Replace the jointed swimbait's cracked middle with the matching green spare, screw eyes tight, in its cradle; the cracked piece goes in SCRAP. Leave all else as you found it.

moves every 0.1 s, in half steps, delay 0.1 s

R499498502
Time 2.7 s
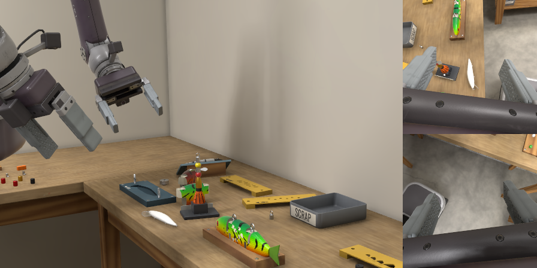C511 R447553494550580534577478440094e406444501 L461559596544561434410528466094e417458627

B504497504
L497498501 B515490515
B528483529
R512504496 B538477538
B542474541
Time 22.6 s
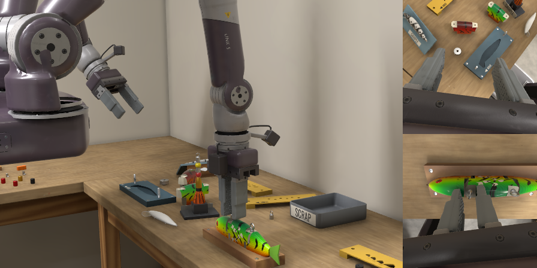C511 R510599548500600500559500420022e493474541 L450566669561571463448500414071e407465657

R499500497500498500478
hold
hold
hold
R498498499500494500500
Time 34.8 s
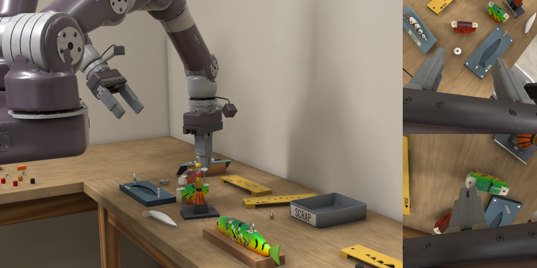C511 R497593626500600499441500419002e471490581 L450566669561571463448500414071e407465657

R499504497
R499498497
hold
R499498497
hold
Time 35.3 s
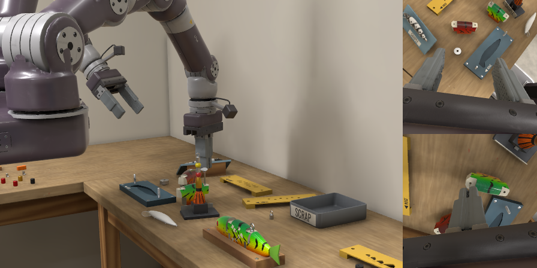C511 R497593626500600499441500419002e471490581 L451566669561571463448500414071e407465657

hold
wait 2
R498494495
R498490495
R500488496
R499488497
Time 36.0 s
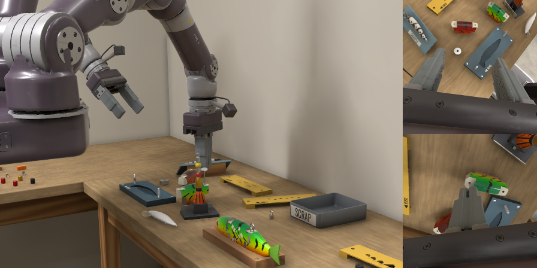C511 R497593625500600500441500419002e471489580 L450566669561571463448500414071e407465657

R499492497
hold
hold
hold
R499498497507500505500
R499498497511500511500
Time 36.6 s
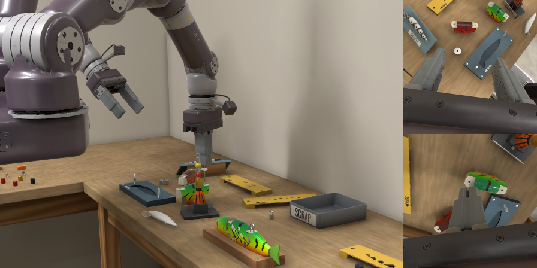C511 R497591625500600500441500419002e470488580 L450566669561571463448500414071e407465657

R501498496
hold
hold
hold
R497498497497500497500
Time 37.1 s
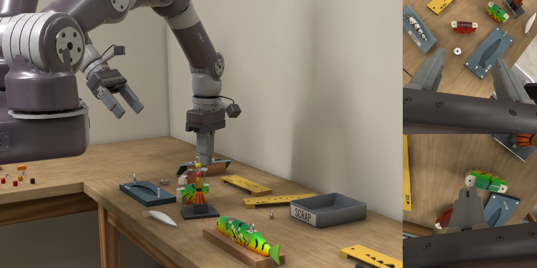C511 R497591625495600504441500419002e472488579 L451566669561571463448500414071e407465657

R497498497494500493500
R499498497
R501498498499500497500
hold
hold
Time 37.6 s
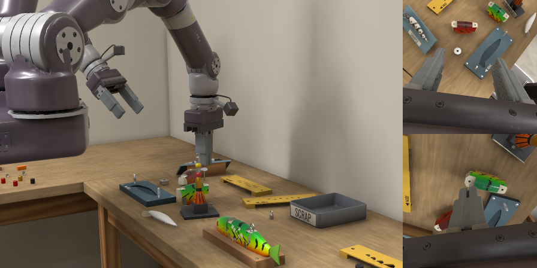C511 R497591625498600501441500419002e471488579 L450566669561571463448500414071e407465657

hold
R499502497
R499506497
R499508497
R499506497
R500506496
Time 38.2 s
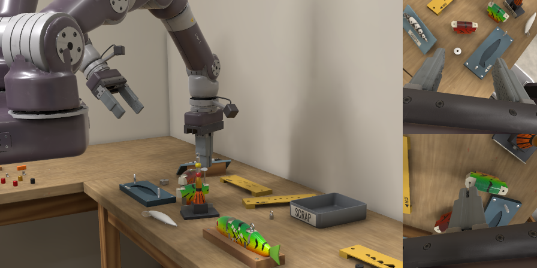C511 R497593625499600501441500419002e471489580 L450566669561571463448500414071e407465657

R500506496
R499504497
R499504497
R497504497
R497504497
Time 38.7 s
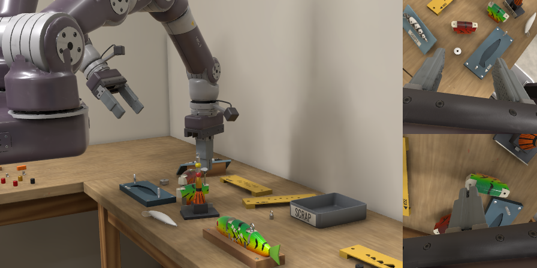C511 R498595625499600501441500419002e472491580 L450566669561571463448500414071e407465657

R499502497
hold
hold
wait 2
R499506497
R499514497
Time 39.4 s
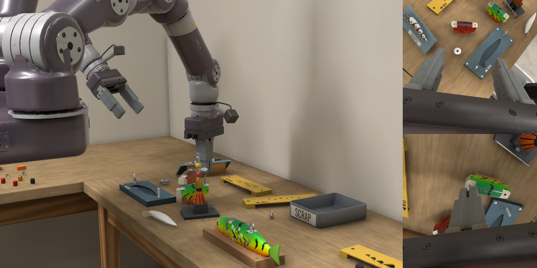C511 R497595625499600501441500419002e472491580 L450566669561571463448500414071e407465657

R499518497
R499520497
R499516497
R499508497500500500520
hold
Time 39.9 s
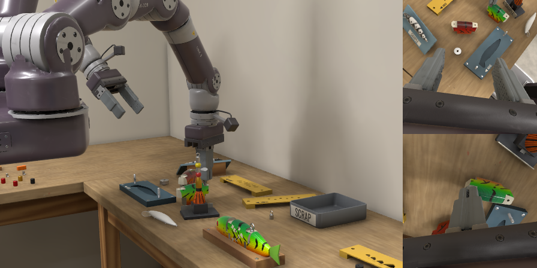C511 R497601625499600501441500419002e472495581 L451566669561571463448500414071e407465657

hold
R499498497
R499498497
R499492497
R499484497
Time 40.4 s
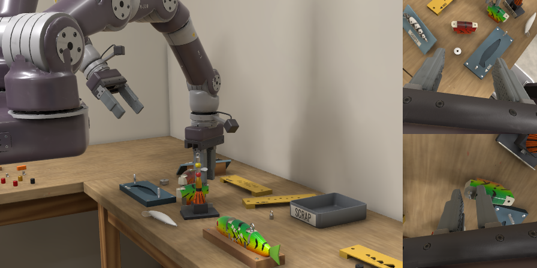C511 R497601625498600501441500419022e472496581 L450566669561571463448500414071e407465657

R499474497
R500466496
R507462492500508500500
R520464482500520500505
R538474464500546500500
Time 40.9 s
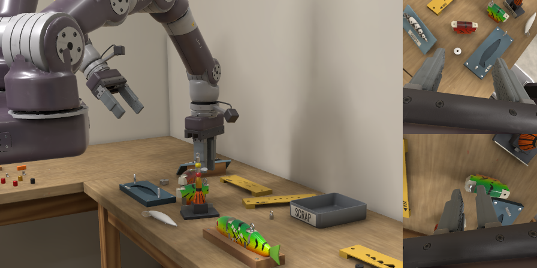C511 R498594625499600501439500421022e472490580 L450566669561571463448500414071e407465657

R556482447500570500505
R558490431500584500500
R550494425498590499505
R539498421498594499500
R529500419498592499505
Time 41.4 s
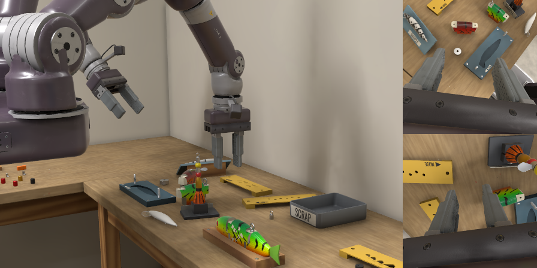C511 R513590608499600502401500483037e481483569 L451566669561571463448500414071e407465657

R519498415500592500500
R511498414500592500504
R504498411497594501500
R499498411497594501505
R495498412498594499500
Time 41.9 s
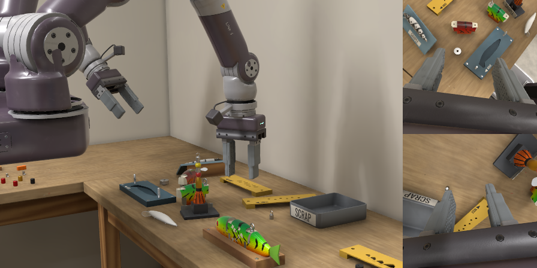C511 R517590588500600501419499559046e485477560 L450566669561571463448500414071e407465657

R492500413500592500505
R491500410499594502500
R493498411499592502505
R495498412497590501500
R495500412497592501504
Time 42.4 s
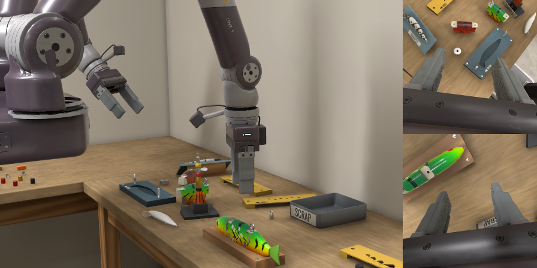C511 R516590564501600501496499600061e488471547 L450566669561571463448500414071e407465657

R498500413500594500500
R502498415500592500504
R506498421499584502500
R509498430499576502500
R508498454498552499500
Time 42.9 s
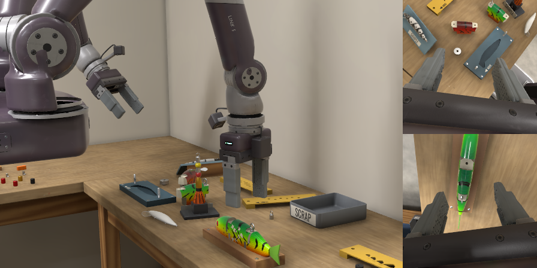C511 R516590540500600501574499567069e491468532 L450566669561571463448500414071e407465657

R504498474498528499500
R500498489498510499500
hold
hold
hold
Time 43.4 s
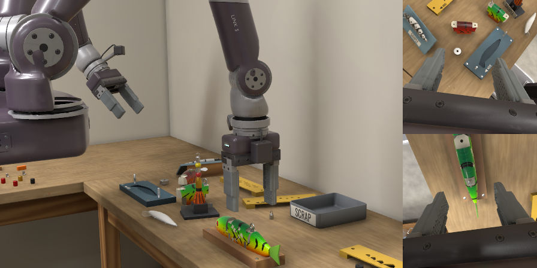C511 R518590533500600500589500545069e491468528 L451566669561571463448500414071e407465657

R501508498500500500481
R501518498500500500460
R500528500500498500469
R500532500500498500493
R498528499
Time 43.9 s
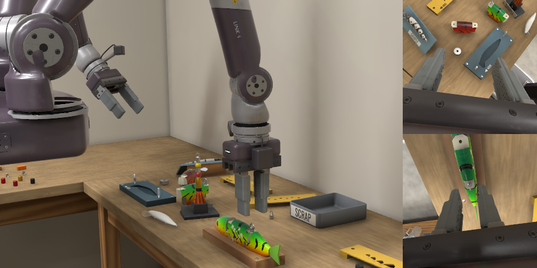C511 R518594534500600500589500545026e494471528 L451566669561571464448500414071e407465657

R499520497
R499512497
R499506497
hold
hold
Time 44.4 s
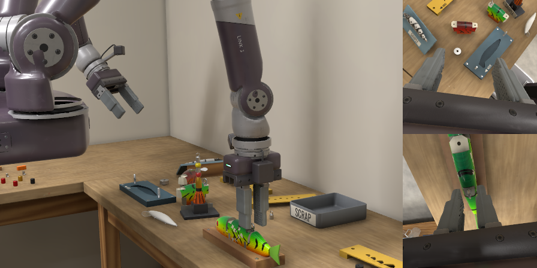C511 R518599534500600500589500546022e496476529 L451566669561571464448500414071e407465657

R498498499500500500478
hold
hold
hold
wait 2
R499500497502458501500
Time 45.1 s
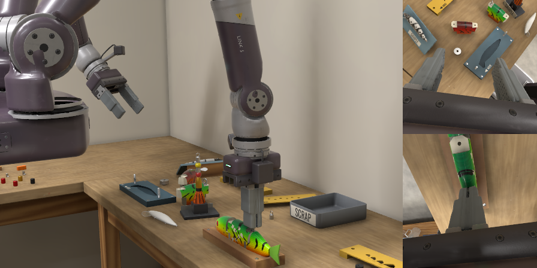C511 R518599534500600500589500546002e496476529 L451566669561571464448500414071e407465657

R499500497502414501500
R499498497500400500500
R498498499500398500500
R498498499500398500500
R499498497501400498500
